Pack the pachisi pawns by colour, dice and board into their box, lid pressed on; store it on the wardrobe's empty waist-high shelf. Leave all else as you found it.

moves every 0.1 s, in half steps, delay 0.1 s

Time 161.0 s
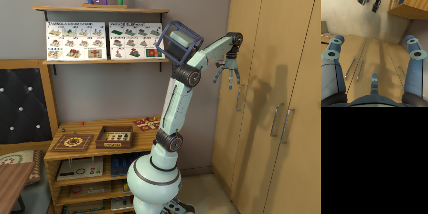C521 R601582563500600500511500599142t500418647i571541647m429541647e536563525

hold
B498498504
B494493515
B489487531
B484480546
B480474556
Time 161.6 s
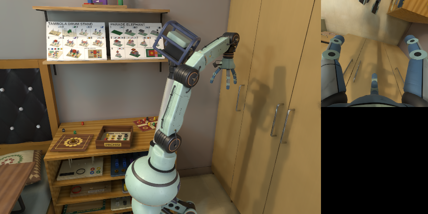C521 R595582564500600499505501600142t500418647i571541647m429541647e534563523

B478471564
B476468571
B476467573
B476469569
B478471565
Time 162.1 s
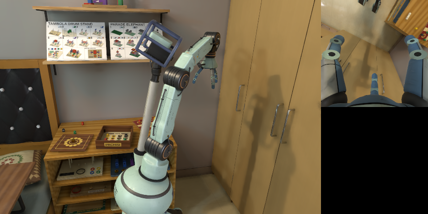C521 R569582564500600499480501598142t500418647i571541647m429541647e521563510

B481475555
B485480544
B490487531
B495494515
hold
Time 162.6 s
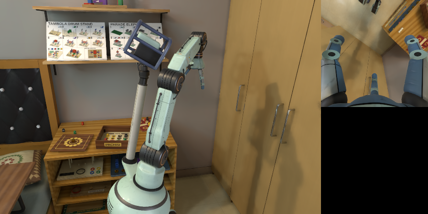C521 R552582560500600500463500593142t500418647i571541647m429541647e513563498

hold
hold
hold
hold
hold
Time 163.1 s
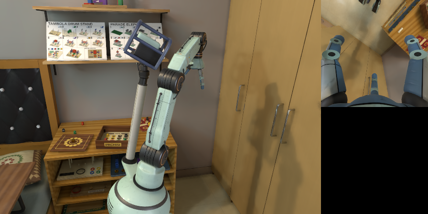C521 R552582561500600500463500593142t500418647i571541647m429541647e513563497

R522508500501500496500t500508500i493496500m507496500
R549516499504500491500t500512500i490494500m510494500
R573526498507500486500t500511500i490494500m510494500
R588532498509500479500t500509499i491495499m509495499
R598534497508500477500t500506500i491495500m509495500
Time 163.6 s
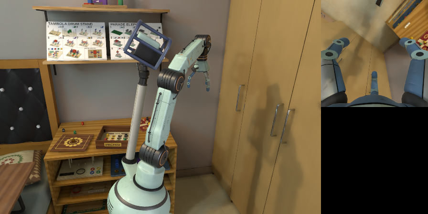C521 R564586561507600503463500593124t500430647i560535647m440535647e513563497

R599534498508500477500t500505500i490495500m510495500
R599534498509500479500t500505500i490494500m510494500
R598534497509500479500t500507500i490494500m510494500
R598536497508500477500t500508500i490494500m510494500
R598536497508500477500t500508500i490494500m510494500
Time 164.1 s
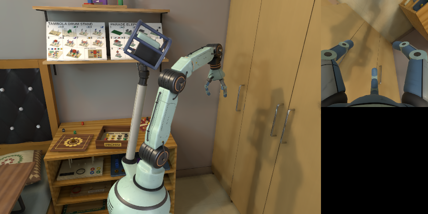C521 R591595560526596510463500593096t500440647i546527647m454527647e515563497

R597534499508500477500t500508500i490494500m510494500
R597534499508502477500t500508500i490494500m510494500
R599536498510502478500t500509500i489494500m511494500
R598536500510500478500t500511500i495497500m505497500
R597534499508500477500t500512500i495497500m505497500
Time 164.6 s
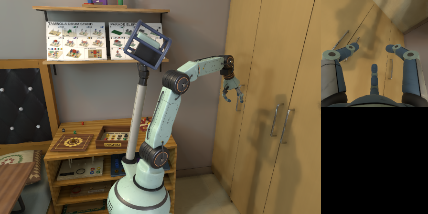C521 R618605560544588517464500593065t500452647i532518647m468518647e520564500

R599536498508500477500t500512500
R598536500510500478500t500503499i494496498m506496498
R598536500510500478500t500509497i485491495m515492495
R597536499508500477500t500503499i497498499m503498499
R597536499508502477500t500509499i493496498m507496498
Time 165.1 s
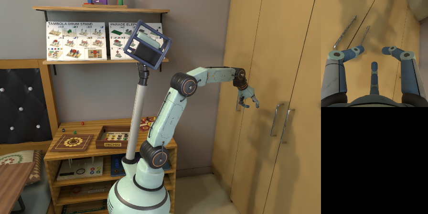C521 R644614560560577524463500593040t500466645i522512644m478513644e529568504

R597536499510502478500t500500502i508505503m492505503
R594536500509500479500m493504502
R575528499507500483500
R553520499506500487500
R526508500
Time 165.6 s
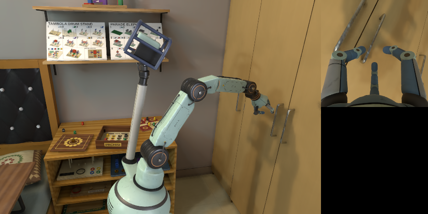C521 R668622559572564528464500593048t500468647i528516647m472516646e542576508

R507504500
R499500502499500497500
R499500502
hold
R503502502t500501500i499499500
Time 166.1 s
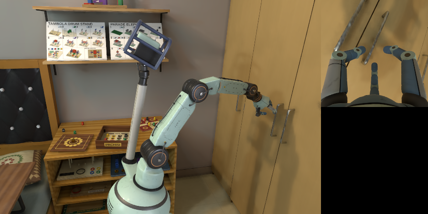C521 R670623559573562528464500593049t500468647i528516647m472516646e544577508

R514512507t500505499i494497498m505497499
R527522513t500502500i498499500m502499500
R538532518t500504499i495497499m505497499
R543536521t500499500i501501500m500500501
R542536520i501501500
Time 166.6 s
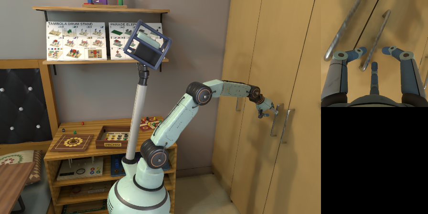C521 R676628562573562528464500593041t500471646i524514646m475514646e549581510

R539534516
R534528513
R527522510
R516514505
hold
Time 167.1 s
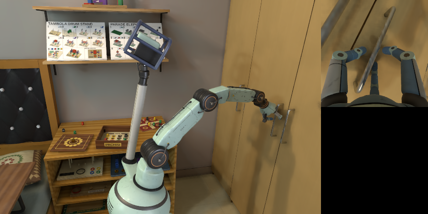C521 R685635566573562528464500593044t500470646i526515646m474515647e559592515

hold
Rt500504500i497498500m505497499
hold
Rt500504500i497498500
Rt500504500i497498500m504498500
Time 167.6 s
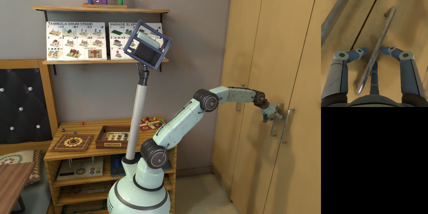C521 R686636566573562528464500593037t500473646i523514646m478513646e560592515

Rt500504500i497498500m504498500
Rt500504500i497498500
Rt500504500i496498500m504498500
Rt500504500i496498500m504498500
Rt500504500i496498500m504498500
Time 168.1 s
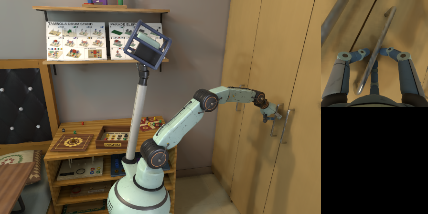C521 R686636566573562528464500593026t500479646i519511646m483510646e560592515

Rt500504500i496498500m504498500
Rt500504500i496498500m504498500
Rt500504500i496498500m504497500
Rt500504500i496498500m504497500
Rt500504500i496497500m504497500
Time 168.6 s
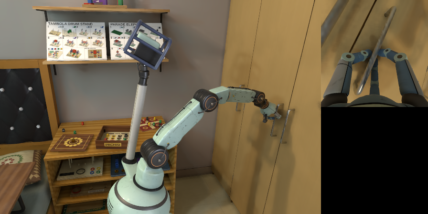C521 R686636566573562528464500593014t500485646i514508646m488507647e560592515

Rt500504500i496497500m504498500
Rt500504500i496497500m504498500
Rt500504500i496498500m504498500
Rt500499500i496497500m504497500
Rt500499500i495497500m504498500
